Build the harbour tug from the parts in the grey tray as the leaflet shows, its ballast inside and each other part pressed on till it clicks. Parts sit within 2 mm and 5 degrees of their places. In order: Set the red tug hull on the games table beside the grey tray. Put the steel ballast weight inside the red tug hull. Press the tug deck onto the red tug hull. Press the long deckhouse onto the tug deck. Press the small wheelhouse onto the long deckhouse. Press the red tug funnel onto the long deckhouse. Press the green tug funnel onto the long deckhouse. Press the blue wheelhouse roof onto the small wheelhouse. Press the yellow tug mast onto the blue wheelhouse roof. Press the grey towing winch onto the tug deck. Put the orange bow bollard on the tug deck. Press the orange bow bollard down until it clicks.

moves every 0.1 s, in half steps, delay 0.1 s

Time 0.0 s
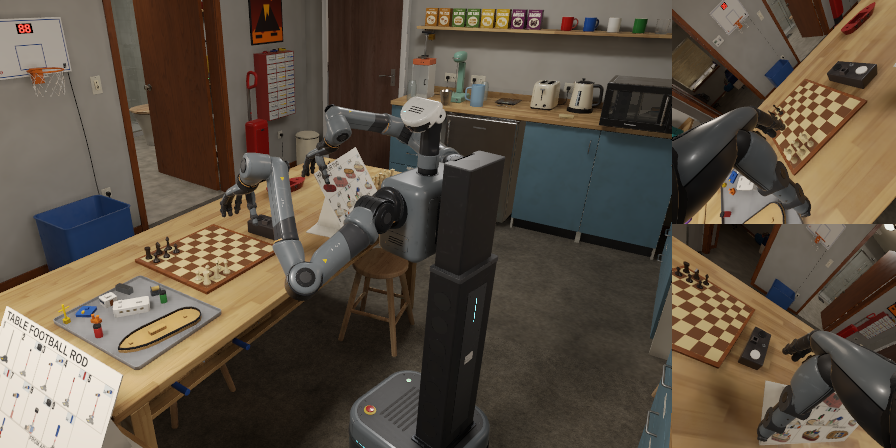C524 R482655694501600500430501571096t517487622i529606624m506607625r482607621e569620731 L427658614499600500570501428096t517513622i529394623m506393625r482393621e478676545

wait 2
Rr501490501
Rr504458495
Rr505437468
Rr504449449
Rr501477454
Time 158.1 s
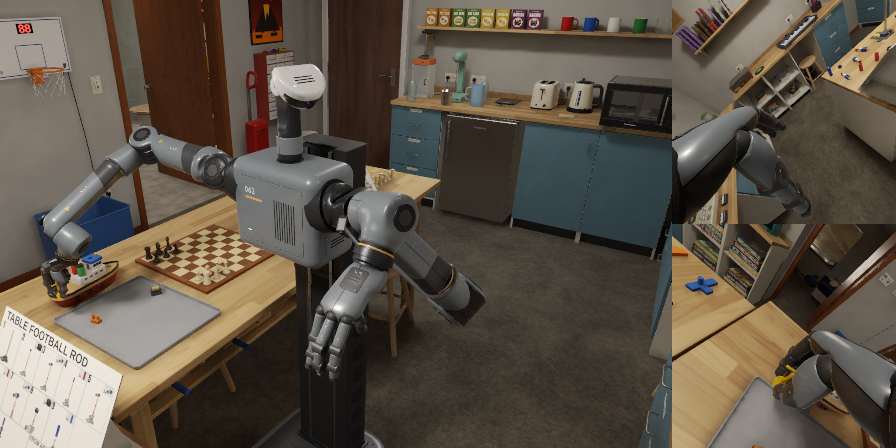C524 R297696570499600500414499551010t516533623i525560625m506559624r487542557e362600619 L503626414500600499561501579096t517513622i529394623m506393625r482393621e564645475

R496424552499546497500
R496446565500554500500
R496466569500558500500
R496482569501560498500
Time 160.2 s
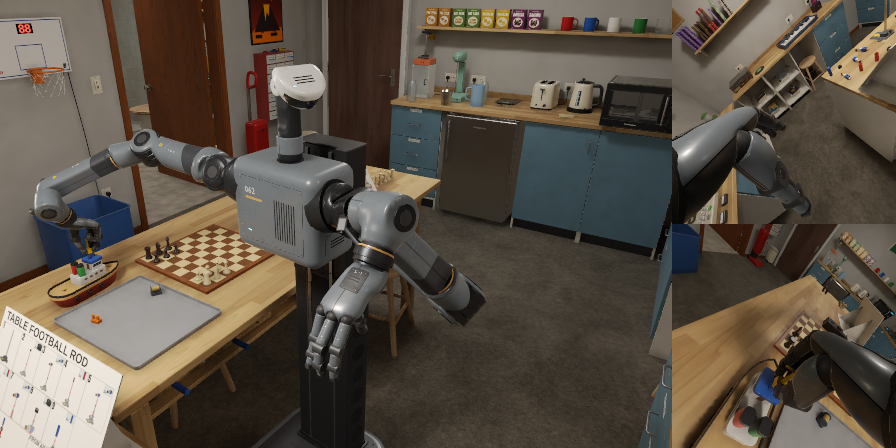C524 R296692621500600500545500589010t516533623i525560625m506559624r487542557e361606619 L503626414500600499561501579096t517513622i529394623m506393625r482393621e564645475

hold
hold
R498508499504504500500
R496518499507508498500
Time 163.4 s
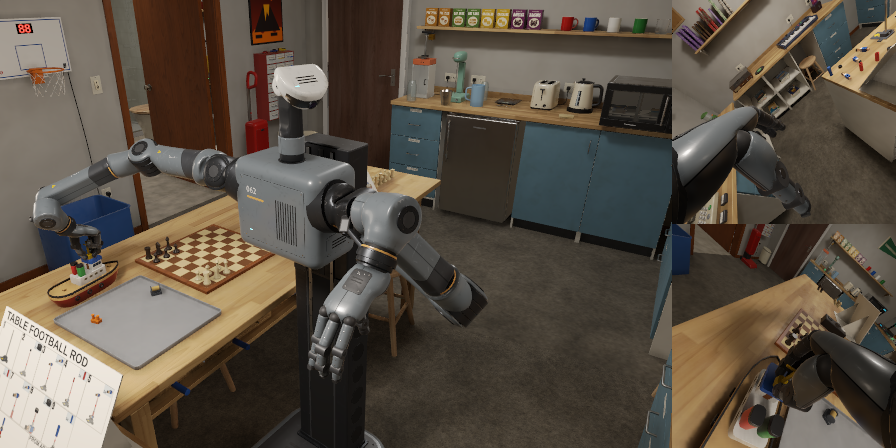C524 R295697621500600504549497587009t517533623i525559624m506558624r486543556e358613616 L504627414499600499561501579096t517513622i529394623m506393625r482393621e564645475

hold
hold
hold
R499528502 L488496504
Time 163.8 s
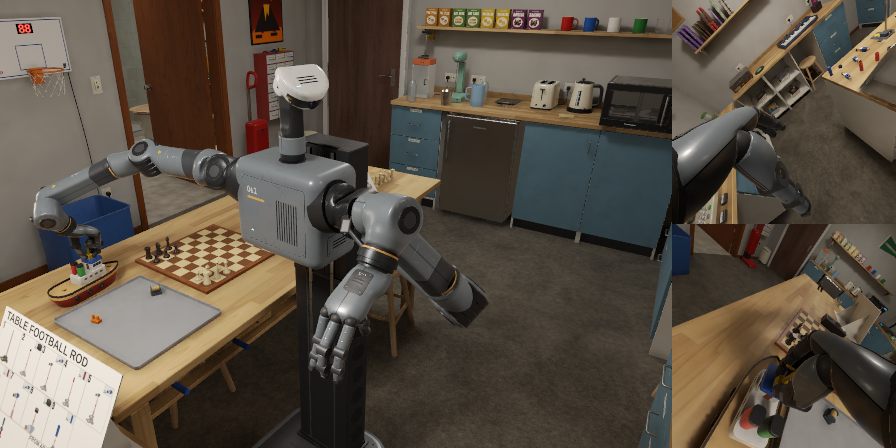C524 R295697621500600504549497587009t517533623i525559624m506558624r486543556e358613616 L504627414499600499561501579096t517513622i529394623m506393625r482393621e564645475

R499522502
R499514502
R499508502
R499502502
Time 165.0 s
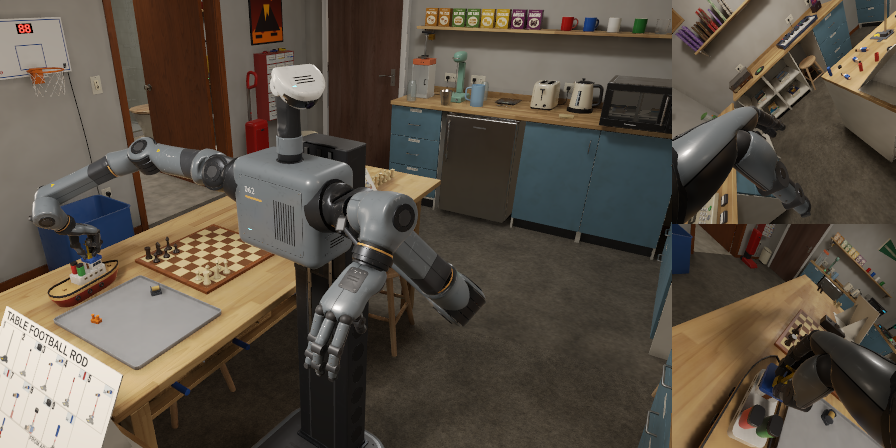C524 R295696621502600503548496587009t516533623i525560625m506558624r486543556e359611616 L502626414500600499561501579096t517513622i529394623m506393625r482393621e564645475

L502500501
hold
hold
R500500500t504527488i499485494m500486493
R500502500t501510497i500495498m500495498
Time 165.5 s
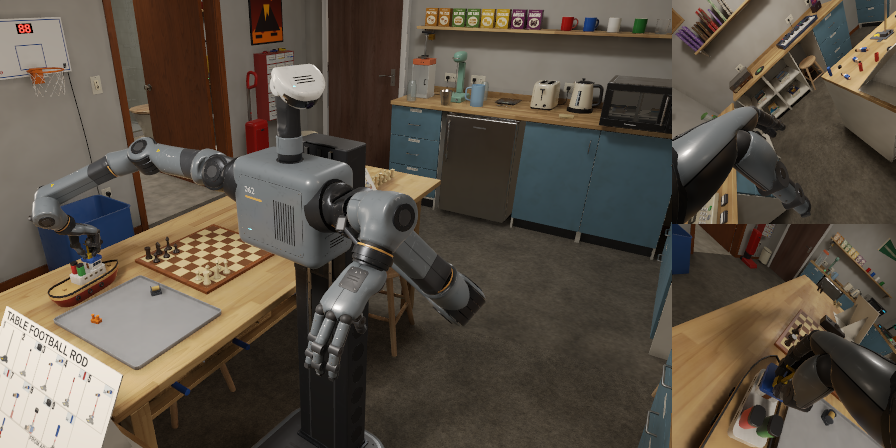C524 R295697621502600504549496587009t516533623i525559625m506558624r486543556e359611616 L503626415500600499561501579096t517513622i529394623m506393625r482393621e564645475

Rt500499500i500501500m500501500
Rt500499500i500501500m500501500
Rt500499500i500502500m500501500
Rt500499500i500503500m500502500
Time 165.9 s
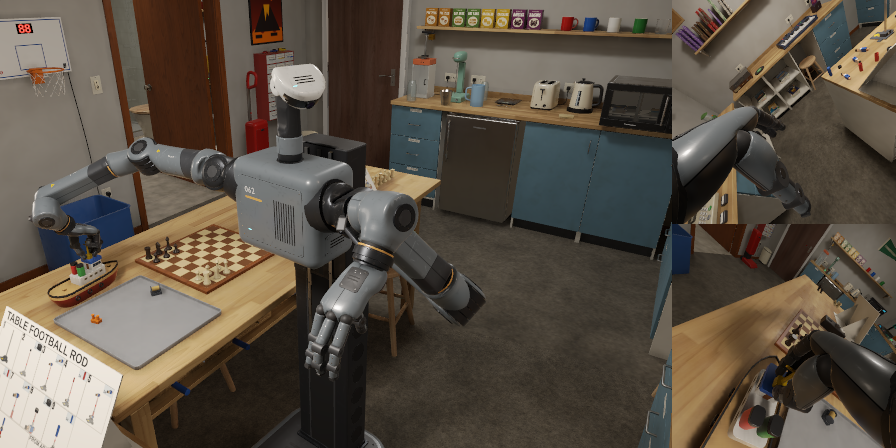C524 R295697621501600503548496587014t516531623i525561624m506561625r486543556e359612616 L503626414500600499561501579096t517513622i529394623m506393625r482393621e564645475

Rt500495500i501506500m500506499r500499502
Ri501507500m500507499r500499505
Rt501497500i501508500r500499505
R502502501m500501500r500499505
Ri500504501r500499505
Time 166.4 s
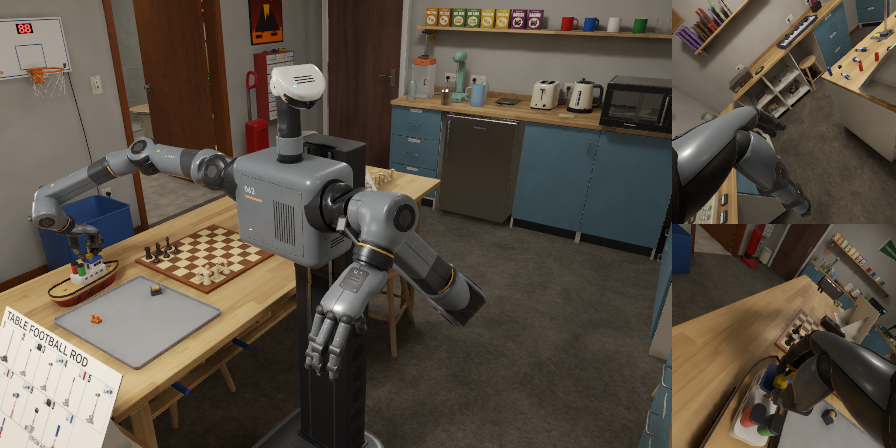C524 R295697621501600503548496587025t516526623i525568624m506568624r487542561e359612616 L503626414500600499561501579096t517513622i529394623m506393625r482393621e564645475

R501500503r500499504 L498500499
R502486501r500499503
R500464500
R501436498t500500501i500498500r500500501 L504500501
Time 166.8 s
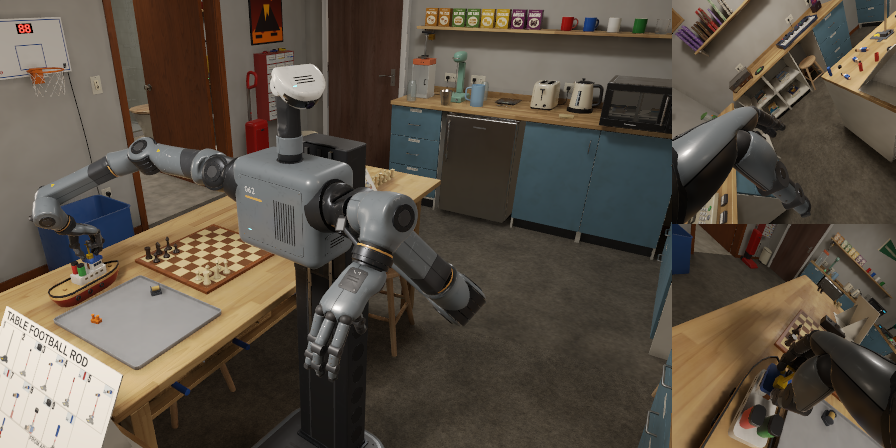C524 R295695621502600504548496587026t517526623i526571625m506567624r487540566e359609617 L502626414500600499561501579096t517513622i529394623m506393625r482393621e564644474

R501414496i500497500
R519410495500506500500t500493500i500504499m500507500
R551424490500516500500t500491500i501507500m500509501
R579446486499522502500m500508500
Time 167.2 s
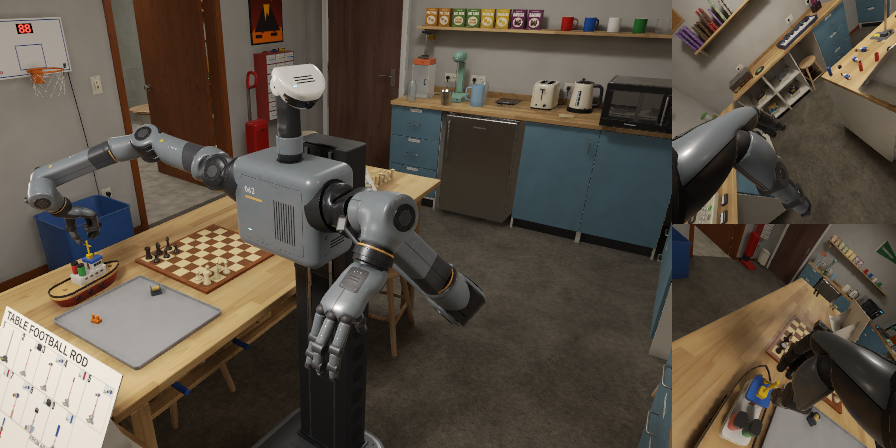C524 R298677620501600503551497586031t517523624i526571625m506571624r487540567e364596621 L503626415500600499561501579096t517513622i529394623m506393625r482393621e564645475

R597468484497528501500
R604486481497530501500
R605496479496530499500e542442512
R604504481496532499500e542452512
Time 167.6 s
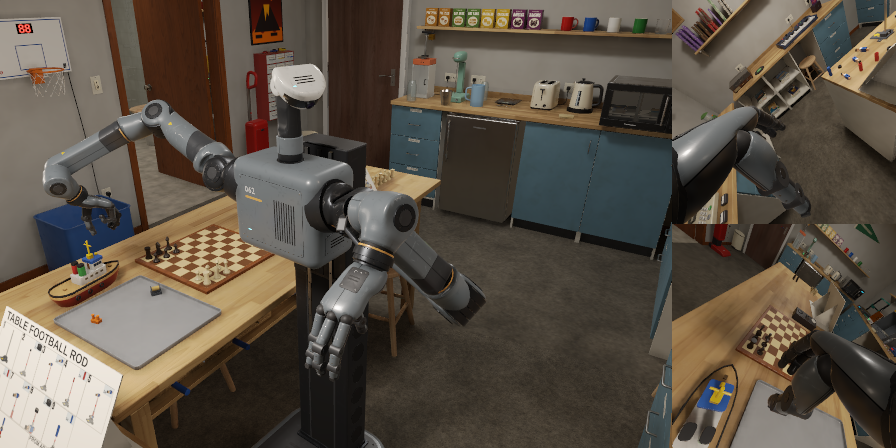C524 R319671616500600503567498574042t517518624i526576625m506576624r487540567e374580624 L503626415500600499561501579096t517513622i529394623m506393625r482393621e564645475

R604514481496532499500
R601528484496530499500
R594546486498528499500
R576568487498522499500
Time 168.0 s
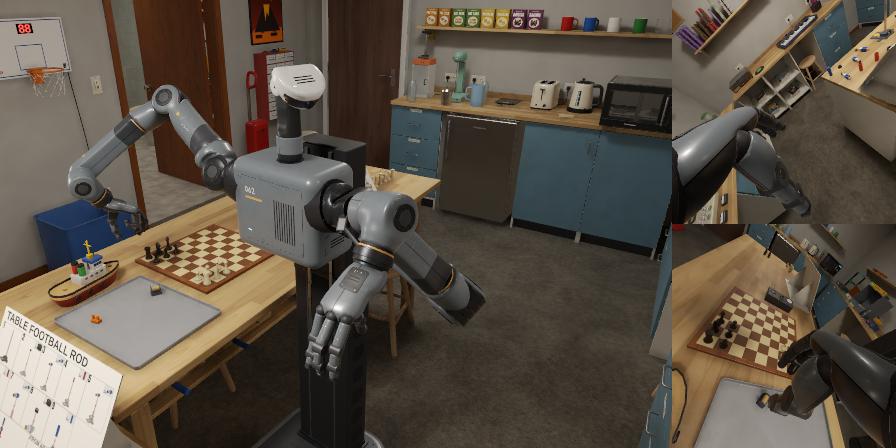C524 R341675612500600501582500557042t517517624i526576625m506576624r487540567e381573625 L503626415500600499561501579096t517513622i529394623m506393625r482393621e564645475

R551588490498516499500 L498500499
R528600494498510499500
R512602498
R504594501
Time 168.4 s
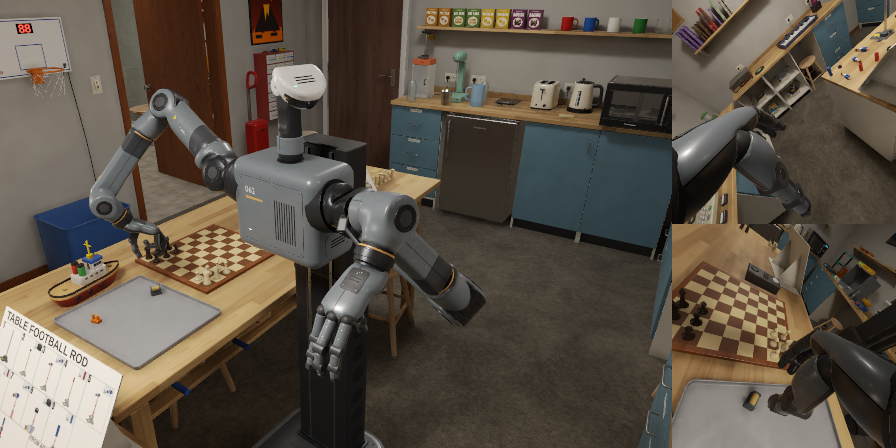C524 R351695610500600501588500548042t517517624i526576625m506576624r487540567e373582625 L503626414500600499561501579096t517513622i529394623m506393625r482393621e564645475

R502580501
R500562500
R500544500
R502528501
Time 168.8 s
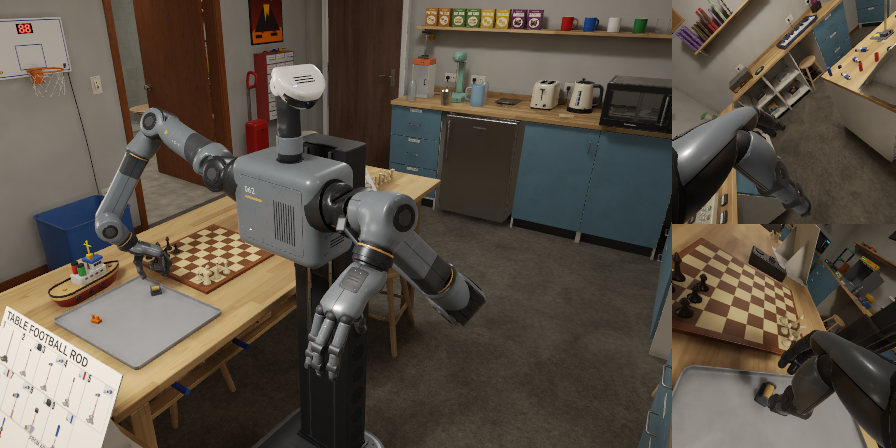C524 R351711610500600500588500548042t517517624i526576625m506576624r487540567e368593625 L503626414500600499561501579096t517513622i529394623m506393625r482393621e564645475

hold
hold
hold
hold
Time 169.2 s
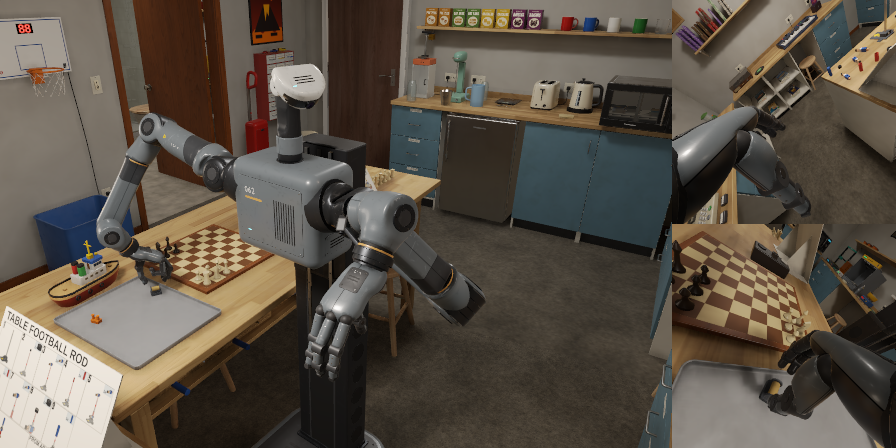C524 R351713610500600501588500548042t517517624i526576625m506576624r487540567e367594625 L503626414500600499561501579096t517513622i529394623m506393625r482393621e564645475

hold
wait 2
R500512494498500499500
R500522489
R498526493
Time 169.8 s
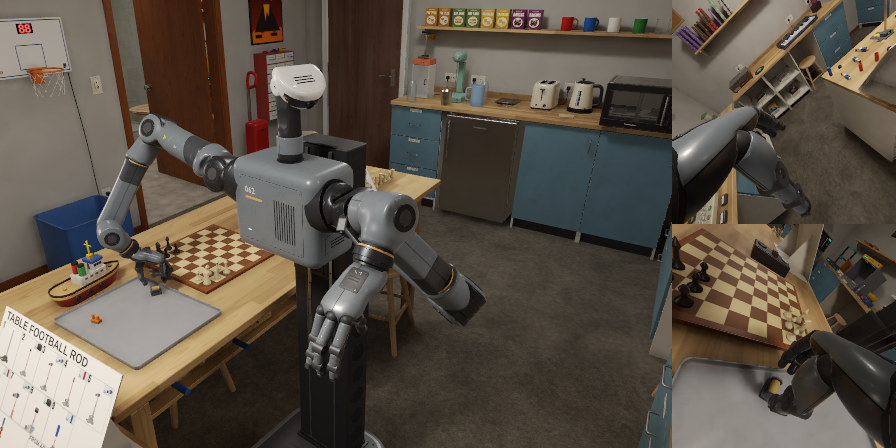C524 R351716609500600500588500548042t517517624i526576625m506576624r487540567e366596624 L503626414500600499561501579096t517513622i529394623m506393625r482393621e564645475

R499522497t500504500i500496500m500498500
R500518500t500507500i499494500m500496500
R500514500i499494500m500496500
R500508500t500505500i499494500m500496501
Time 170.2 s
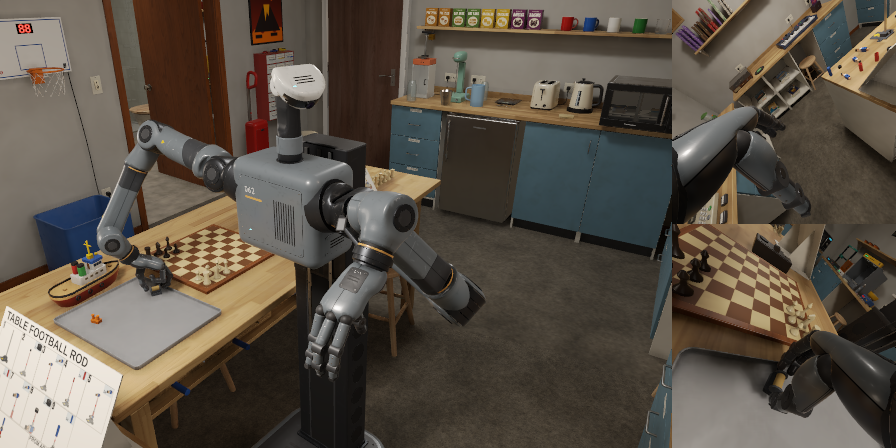C524 R351720608500600500588500548032t517523624i526571625m506573624r487540567e365600624 L503626414500600499561501579096t517513622i529394623m506393625r482393621e564645475

Rt500504500i499494500m500496501
Rt500504500i500496500m500495500
Rt500499500i500499500m500494500
Ri500500499m500494499
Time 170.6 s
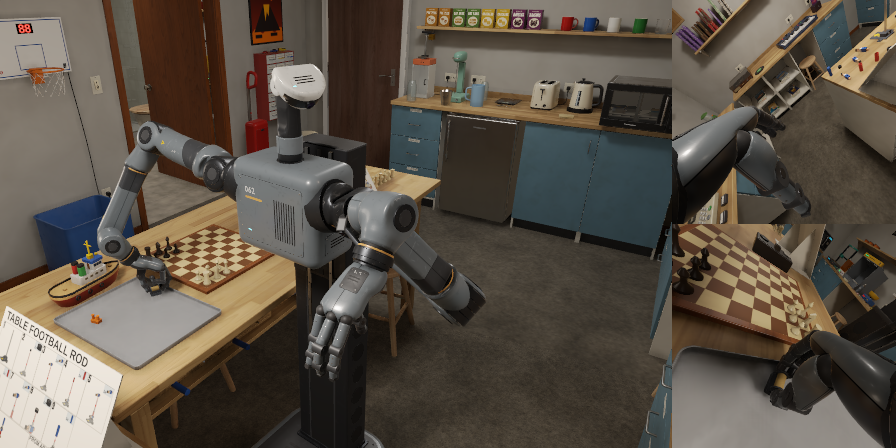C524 R351720608500600500588500548028t516524624i525568625m506568625r487540567e365600624 L503626414500600499561501579096t517513622i529394623m506393625r482393621e564645475

Rt501510498i499493498m500496498r500500499
Rt502521495i499489497m500494497r500500497
Rt502528491i499486496m500491496
Rt503526492r500500497
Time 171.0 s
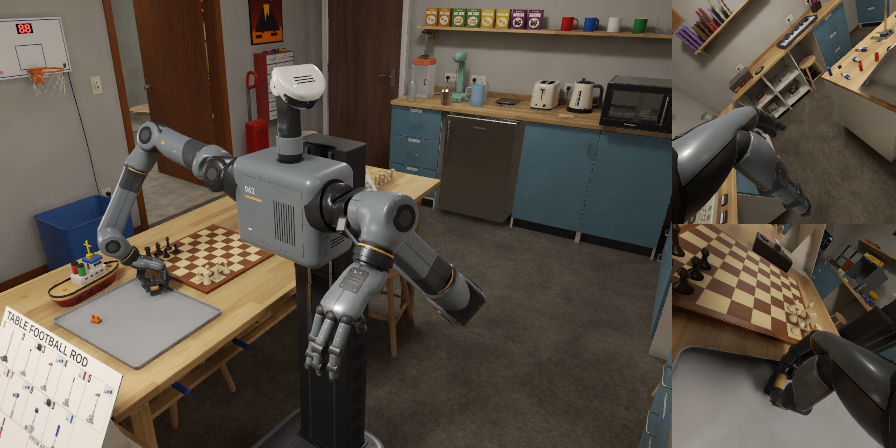C524 R351720608500600500588500548025t516526624i525566625m506567625r487540564e365600624 L503626414500600499561501579096t517513622i529394623m506393625r482393621e564645475

Rt503524492m500490496r500500497
Rr500500497
Rr500500497
hold
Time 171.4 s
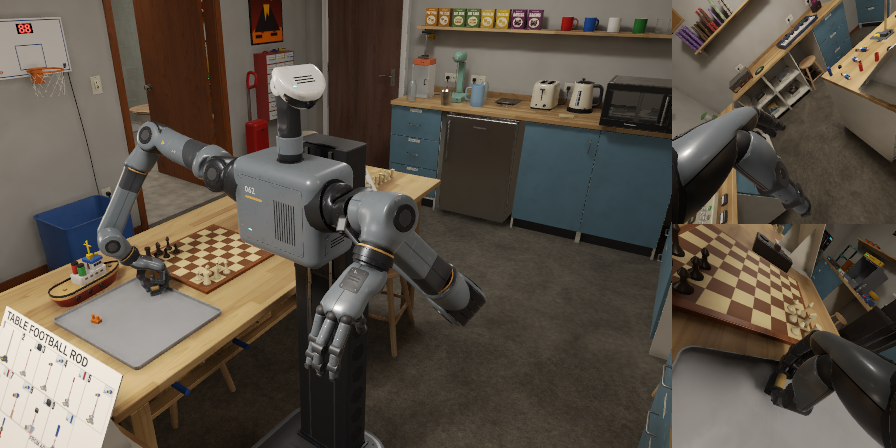C524 R351720608500600500588500548024t516526623i525566625m506567624r487540560e365600624 L503626414500600499561501579096t517513622i529394623m506393625r482393621e564645475

Ri499486496r500501497
R502496501
R502476501
R500452500r500501499
R498428499
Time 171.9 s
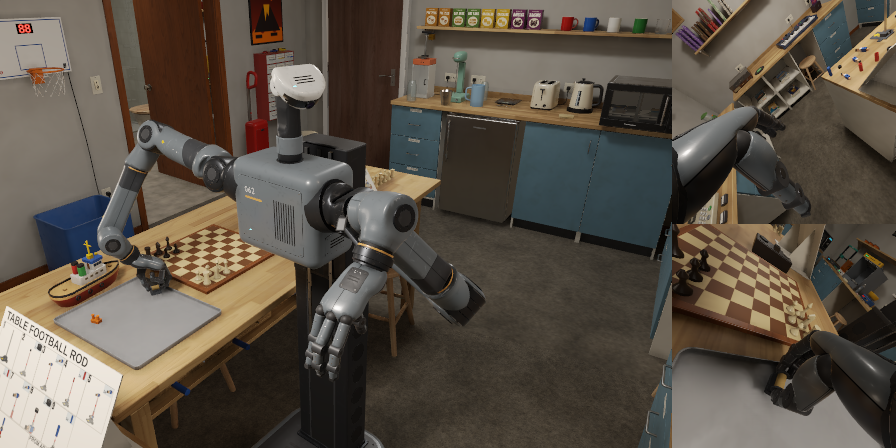C524 R351717608500600500588500548024t516526623i525566625m506567625r487541558e366595624 L503626414500600499561501579096t517513622i529394623m506393625r482393621e564645475

R500410500
R500400500
R500398500e545434507
R495398491501494498500
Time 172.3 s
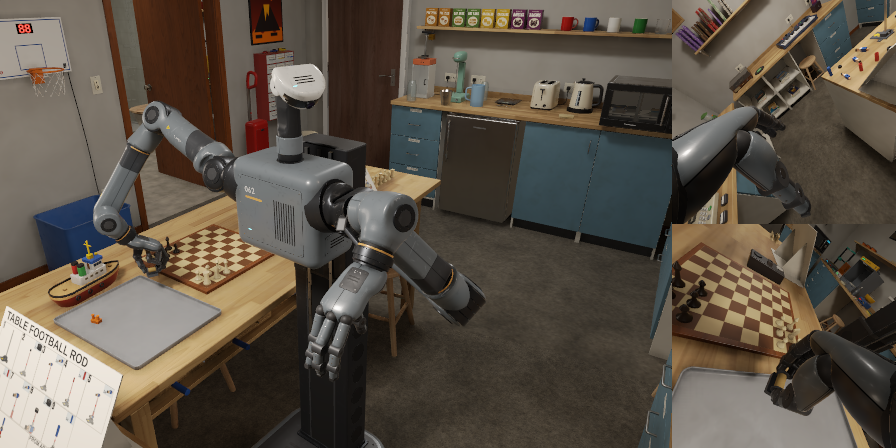C524 R351697608499600500588501548024t516526623i525566625m506567625r487542557e375580625 L503626414500600499561501579096t517513622i529394623m506393625r482393621e564645475

R490402481501488498500
R480412464501476498500
R468426444500462500500
R456444433500452500500
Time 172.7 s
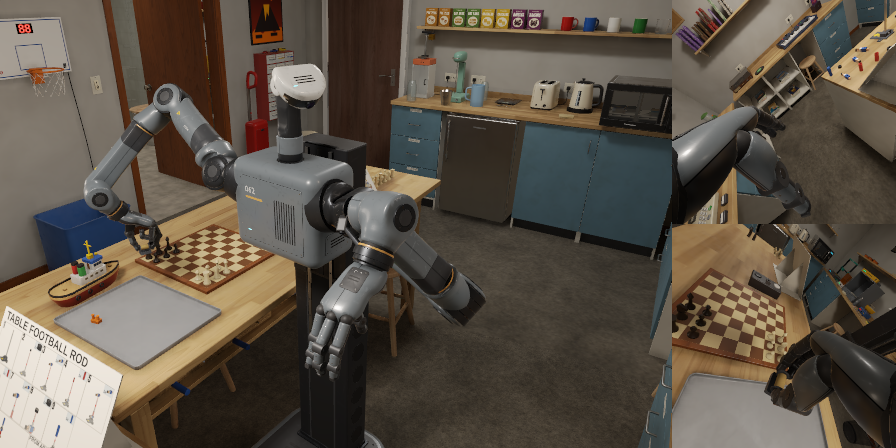C524 R348676603500600500580500560024t516526623i525566625m506567625r487542557e381573625 L503626415500600499561501579096t517513622i529394623m506393625r482393621e564645475

R450462431501446498500
R448478436501444498500
R445486444500444500500
R446492453500444500500t504524493r500501499
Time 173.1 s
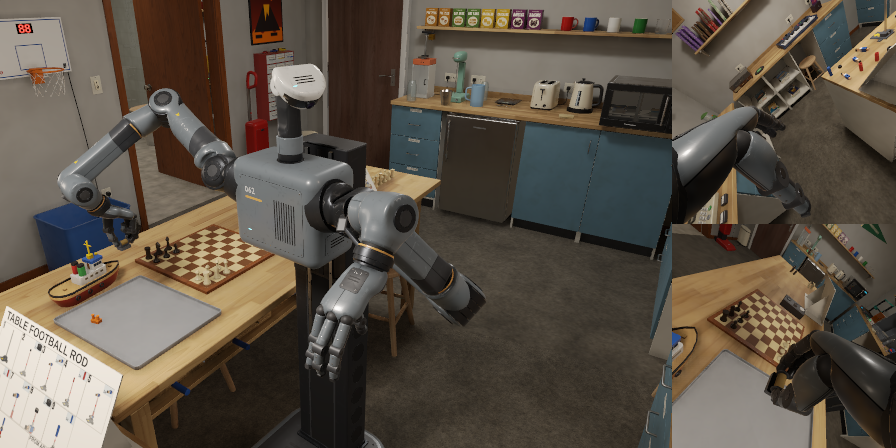C524 R337669589501600499550500587024t516526623i525566625m506567625r487542557e373581624 L503626414500600499561501579096t517513622i529394623m506393625r482393621e564645475

R445496461501444503500
R443500469501444503500
R443500475500444500500
R439500485500442500500
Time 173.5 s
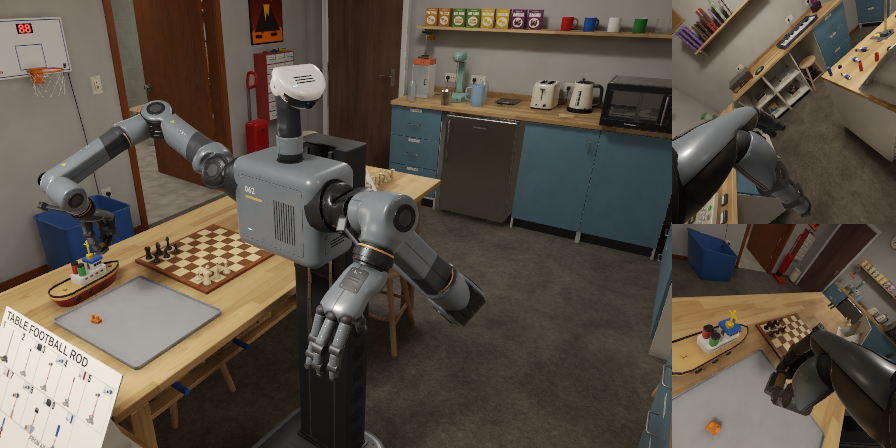C524 R325668581501600500510500600024t516526623i525566625m506567624r486543556e368587622 L503626414500600499561501579096t517513622i529394623m506393625r482393621e564645475

R438500493501442503500
R435500500499442502500
R434502508499444502500
R432504518499444502500
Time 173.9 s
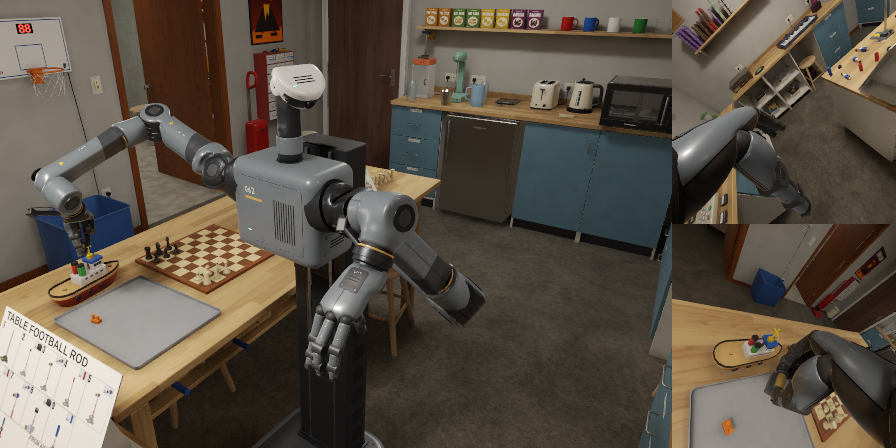C524 R311668580501600500467501594024t516526623i525566625m506567624r486543556e369586622 L503626414500600499561501579096t517513622i529394623m506393625r482393621e564645475

R432506525499442502500
R430508535501442503500
R430512541501442503500
R429522549500444500500
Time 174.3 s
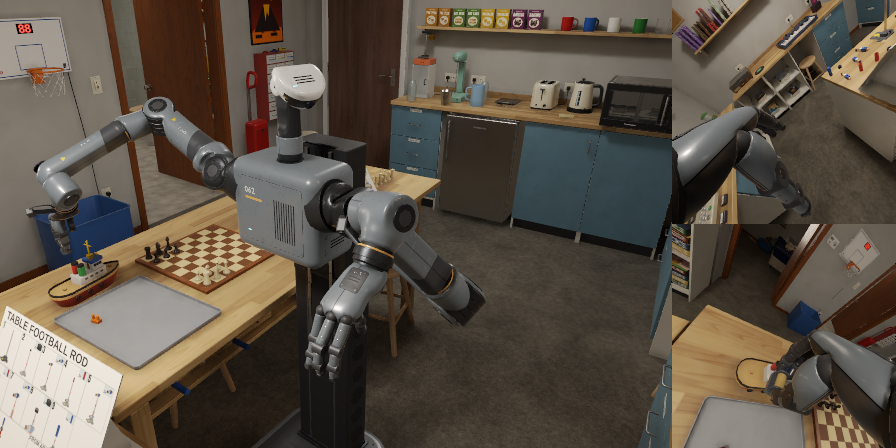C524 R296669586500600500431500572024t516526623i525566625m506567624r486543556e372582623 L503626414500600499561501579096t517513622i529394623m506393625r482393621e564645475

R432534553500448500500
R450560540499462502500
R473586526499478502500
R489598513
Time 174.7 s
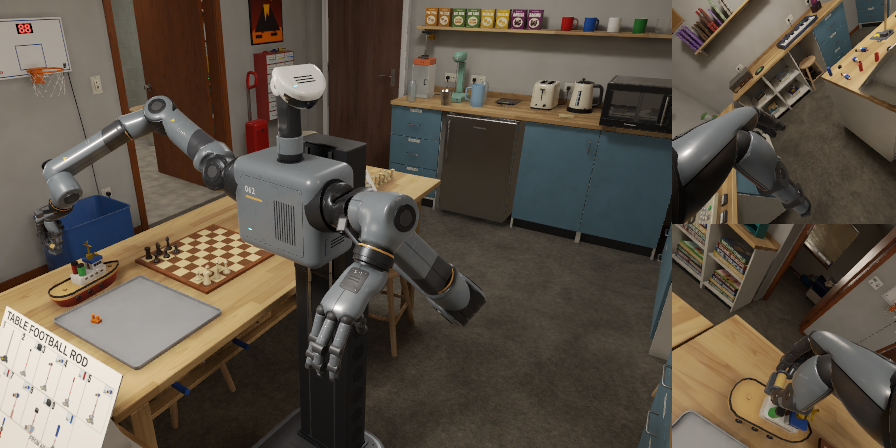C524 R284680595501600500411501546024t516526623i525566625m506567624r486543556e370586623 L503626415500600499561501579096t517513622i529394623m506393625r482393621e564645475

R498598506499498502500
R502586501
R502572501
R501552503
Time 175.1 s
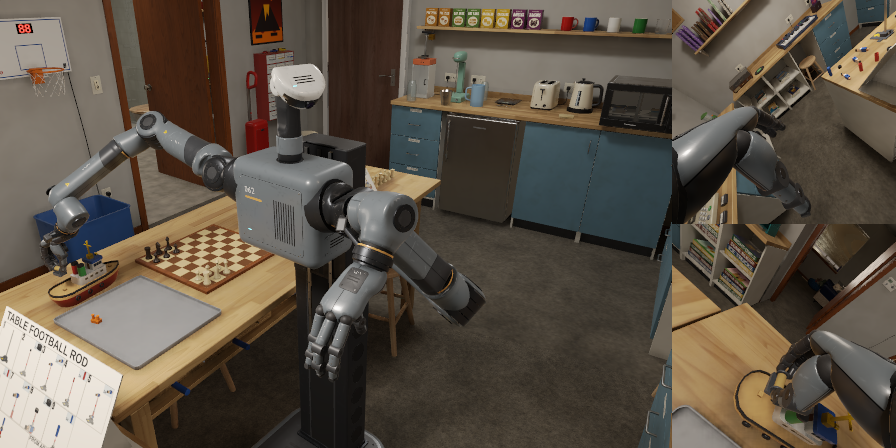C524 R283699596500600500410500544024t516526623i525566625m506567624r486543556e364597622 L503626414500600499561501579096t517513622i529394623m506393625r482393621e564645475

R501536503
R500518500
hold
hold
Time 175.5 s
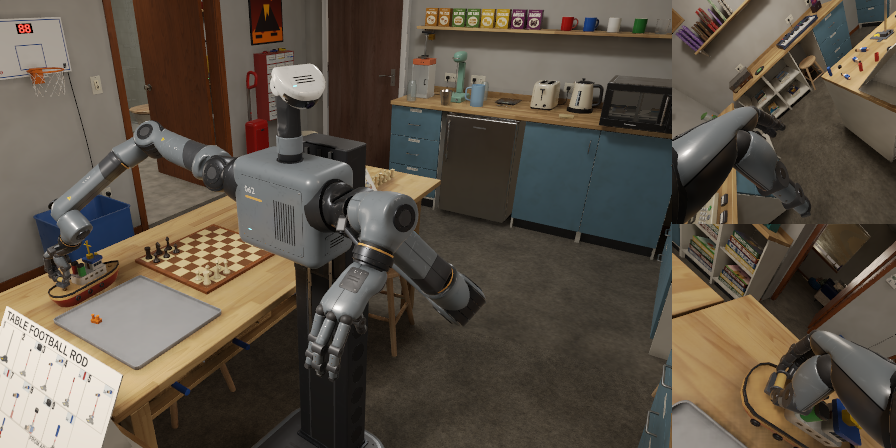C524 R283706596500600500410500544024t516526623i525566625m506567624r486543556e363600621 L503626414500600499561501579096t517513622i529394623m506393625r482393621e564645475

R502500501
hold
hold
hold
R499504502499504502500
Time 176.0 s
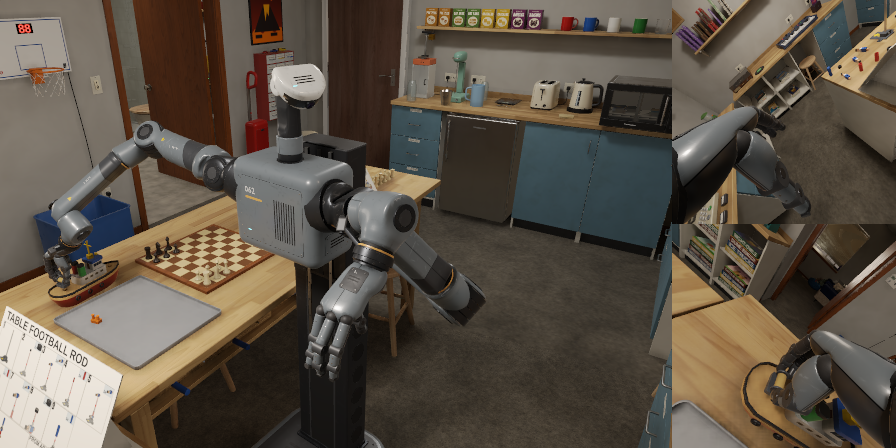C524 R283706596500600500410500544024t516526623i525566625m506567624r486543556e363600622 L503626414500600499561501579096t517513622i529394623m506393625r482393621e564645475

R500508504497506501500
R500512504497506501500
R500510504499506502500
R499506502
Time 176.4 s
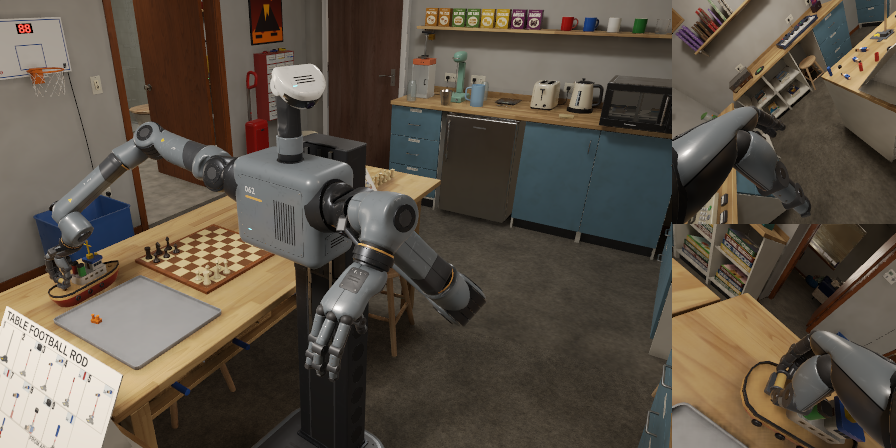C524 R283708597499600499412500547024t516526623i525566625m506567624r486543556e363602621 L503626414500600499561501579096t517513622i529394623m506393625r482393621e564645475

hold
hold
hold
hold
R499502502498500499500
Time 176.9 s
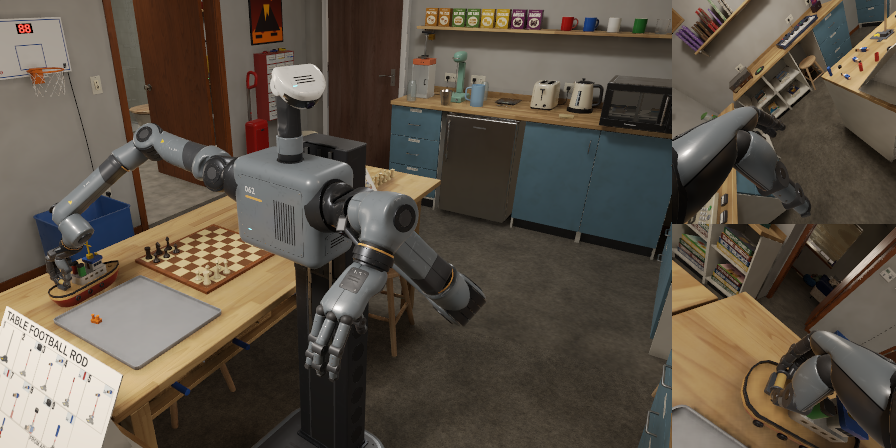C524 R283708597498600499412499548024t516526623i525566625m506567624r486543556e363602621 L503626414500600499561501579096t517513622i529394623m506393625r482393621e564645475

R499504502497500501500
R502506501
R501506498t505524493i499485496
R500506500
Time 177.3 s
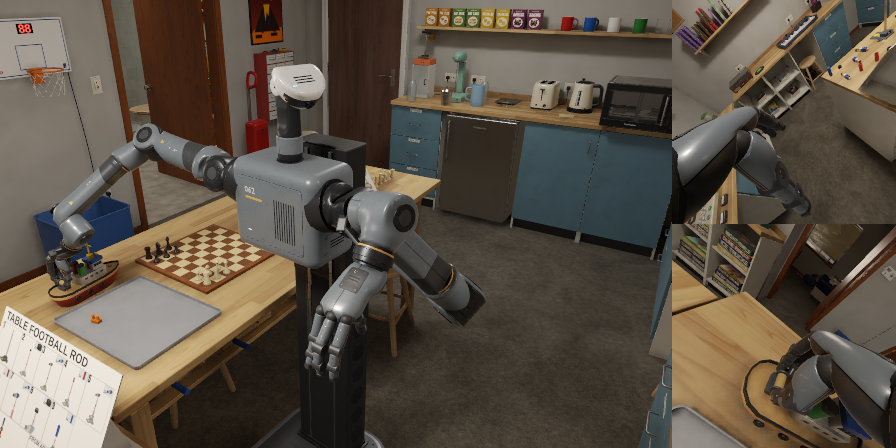C524 R283709597498600498412499548024t517526624i525566625m506567624r486543556e363603621 L503626414500600499561501579096t517513622i529394623m506393625r482393621e564645475

R500506500
R500506500
R500506500
hold
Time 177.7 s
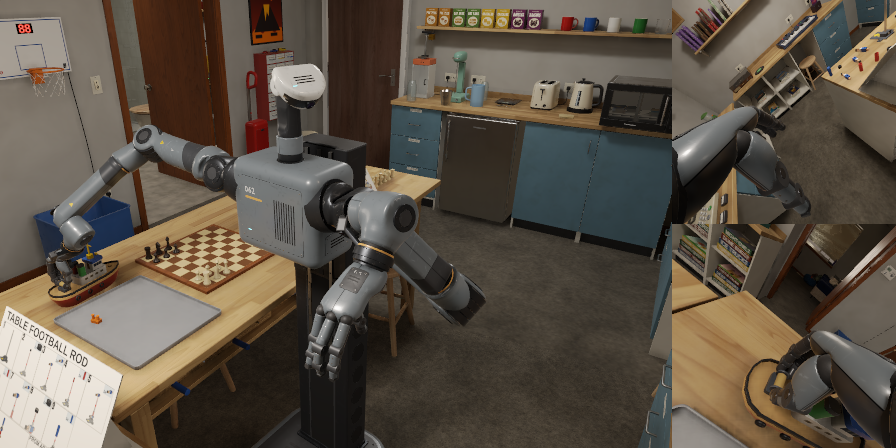C524 R283710597498600498412499548024t518526624i525566625m506567624r486543556e362603621 L503626414500600499561501579096t517513622i529394623m506393625r482393621e564645475

Rt503524492i499485495m500491497
hold
hold
hold
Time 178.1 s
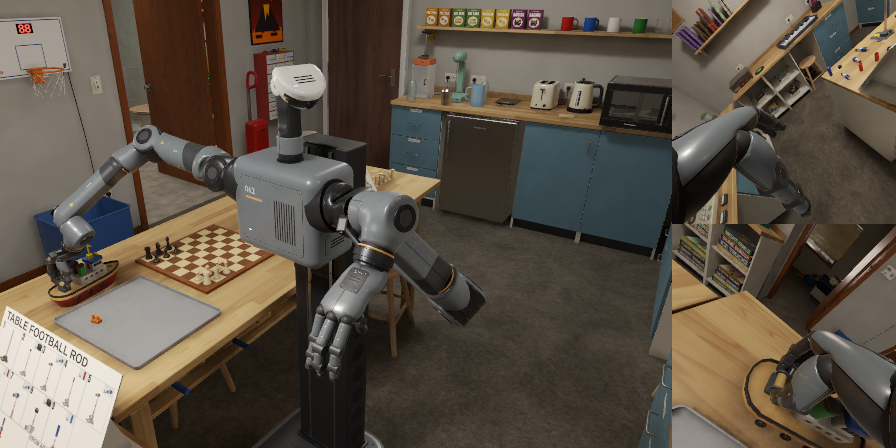C524 R283710597498600498413499548024t517526623i525566625m506567624r486543556e362603621 L503626414500600499561501579096t517513622i529394623m506393625r482393621e564645475

R500506500t504534487i498480493m500486495
R500508500t505538484i498477491m500484493
hold
R500510500m500483493
R500514500t506538483
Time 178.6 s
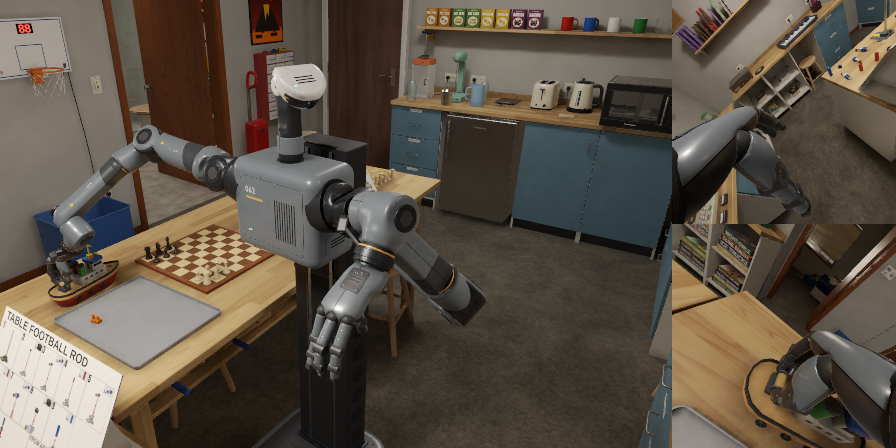C524 R283710597498600498413499548023t516526623i525566625m506567624r486543556e362604621 L503626414500600499561501579096t517513622i529394623m506393625r482393621e564645475

R502516501
R501520503
R499522502
R500526500
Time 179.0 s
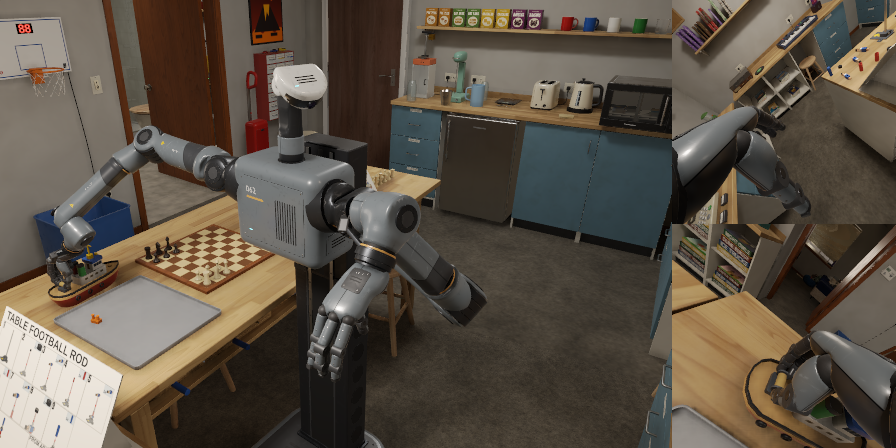C524 R283710597497600497413499548023t516527623i525566625m506567624r486543556e362604621 L504627414500600499561501579096t517513622i529394623m506393625r482393621e564645475

R500528500
Rt505538483i498479492m500482492
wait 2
R502518501
R502512501
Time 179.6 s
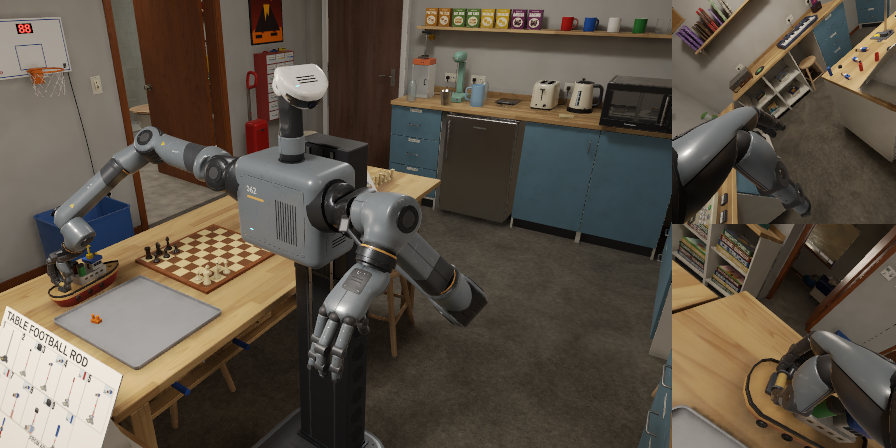C524 R283711597497600498413499549023t516527623i525566625m506567624r486543556e362604621 L504627414500600499561501579096t517513622i529394623m506393625r482393621e564645475

R499504502
R501498503
R502496501
R500492500
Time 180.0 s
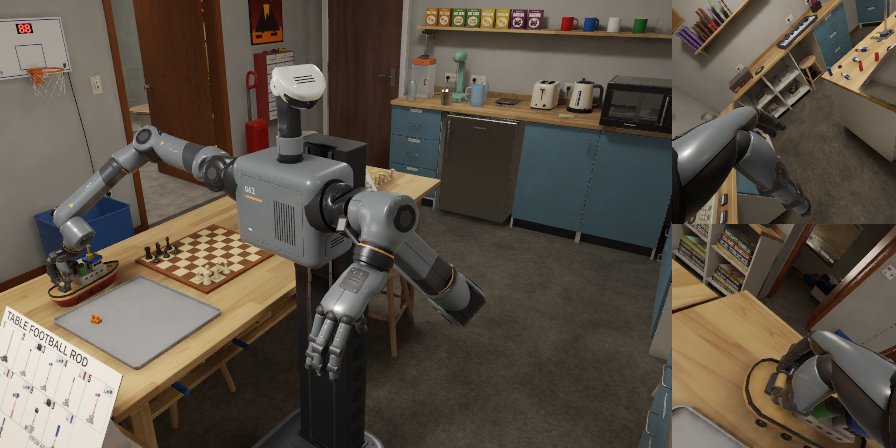C524 R283710597498600498413499549023t516527623i525566625m506567624r486543556e362603621 L503626414500600499561501579096t517513622i529394623m506393625r482393621e564645475

hold
R499494502 L500500500
hold
hold
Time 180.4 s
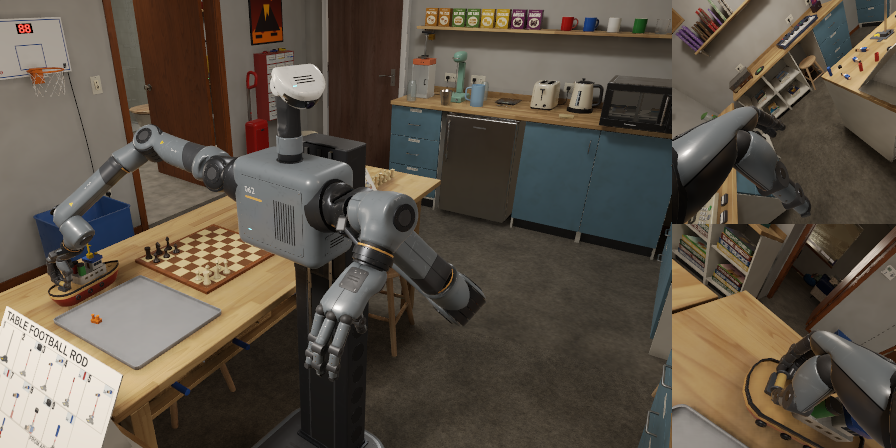C524 R283710597498600498413499548023t516527623i525566625m506567624r486543556e363603621 L502626414500600499561501579096t517513622i529394623m506393625r482393621e564644475

hold
R501498498 L504500501
hold
hold
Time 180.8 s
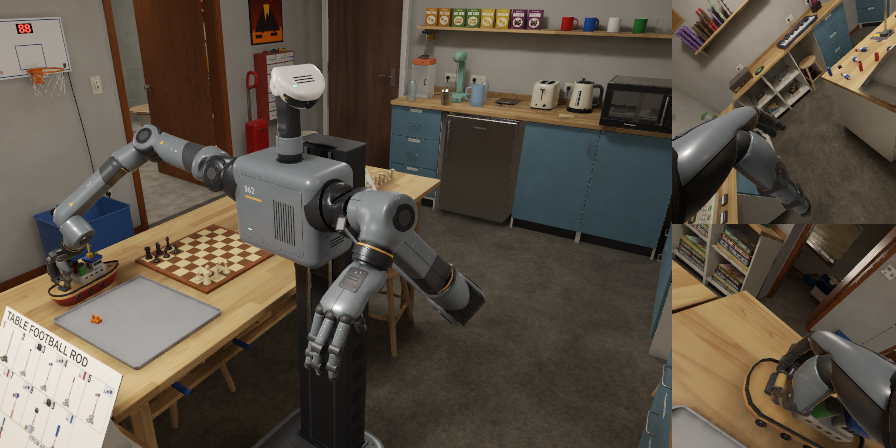C524 R283710597498600498413499549023t516527623i525566625m506567624r486543556e362603621 L503626415500600499561501579096t517513622i529394623m506393625r482393621e564645475

R501500498t504530489i499484495m500486494
R501502498t501511498i500494499m500495499 L501502498
R500502500t500499500i500501500m500501500
Rt500499500i500501500m500501500
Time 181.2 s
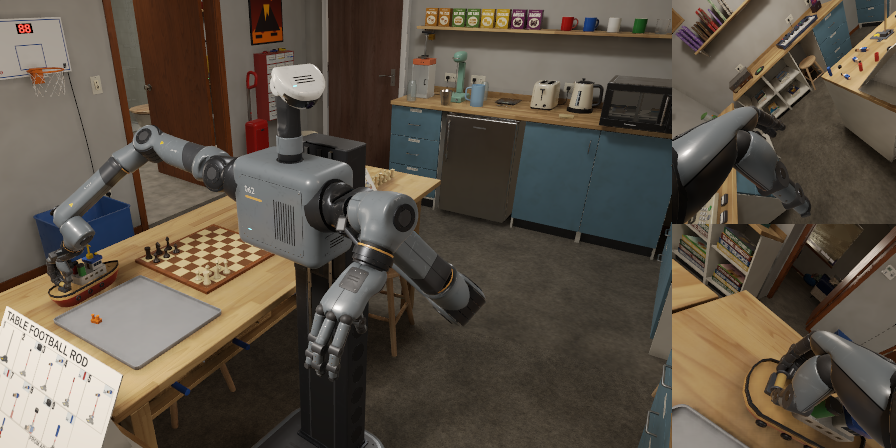C524 R283710597498600498413499548026t516525623i525567625m506568625r486543556e362603621 L503626414500600499561501579096t517513622i529394623m506393625r482393621e564645475

Rt500499500i500502500m500502500
Rt500499500i500502500m500502500
Rt500495500i501505500m500505500r500499502
Rt501495500r500499505
Rt501497500m500502500r500499505
